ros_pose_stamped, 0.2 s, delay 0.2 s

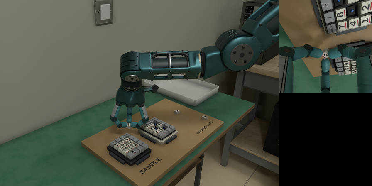R 593 56 916, 6 1 -100, -32 95 -1, 15, tips 0 -16 137, 13 7 136, -14 8 137. Base. Camera 361 683 1350, 27 -86 -43, -95 -30 0
pose: {position: {x: 0.5929, y: 0.0557, z: 0.9162}, orientation: {x: -0.161, y: 0.986, z: -0.001, w: 0.031}}
gripper: {position: 0.0145}
thumb: {thumb_x: 0.0000, thumb_y: -0.0161, thumb_z: 0.1368}
index: {index_x: 0.0128, index_y: 0.0074, index_z: 0.1361}
middle: {middle_x: -0.0137, middle_y: 0.0079, middle_z: 0.1373}
base: {forward: 0.0000, left: 0.0000, turn_left: 0.000}

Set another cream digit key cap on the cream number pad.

pose: {position: {x: 0.5740, y: 0.0493, z: 0.9341}, orientation: {x: 0.124, y: 0.977, z: 0.042, w: 0.169}}
gripper: {position: 0.0000}
thumb: {thumb_x: 0.0000, thumb_y: -0.0071, thumb_z: 0.1308}
index: {index_x: 0.0018, index_y: 0.0014, index_z: 0.1281}
middle: {middle_x: -0.0007, middle_y: -0.0001, middle_z: 0.1273}
